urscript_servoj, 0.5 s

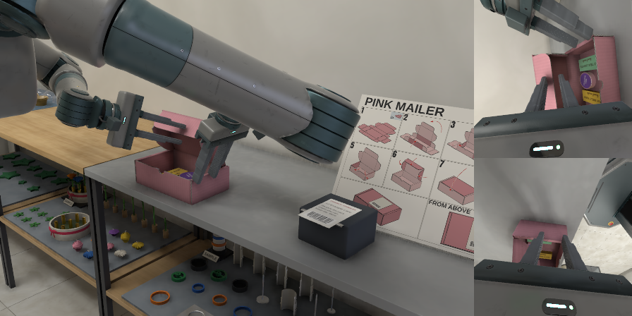R joints 54 45 -73 114 -105 68 -27, 508 -114 73, 0 44 -90, -100 0 0, 44. L joints 59 22 -110 134 -21 -98 11, 510 -15 157, 89 -30 -36, -37 -1 -93, 28. Torso joints 760. Base. Camera -244 -877 492, 71 62 -33, 66 -75 1
servoj([0.9370, 0.7837, -1.2667, 1.9946, -1.8328, 1.1891, -0.4680]) # right
rq_move(168) # right
servoj([1.0309, 0.3829, -1.9262, 2.3381, -0.3735, -1.7155, 0.1954]) # left
rq_move(199) # left
set_torso([0.760])
set_base([0.000, 0.000, 0.0000])

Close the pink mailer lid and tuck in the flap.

servoj([0.9313, 0.7742, -1.2815, 1.9862, -1.8591, 1.1956, -0.4638]) # right
servoj([0.9916, 0.2994, -1.6975, 2.3553, 0.1507, -1.8710, 0.1950]) # left
rq_move(193) # left
set_base([0.000, 0.000, 0.0001])
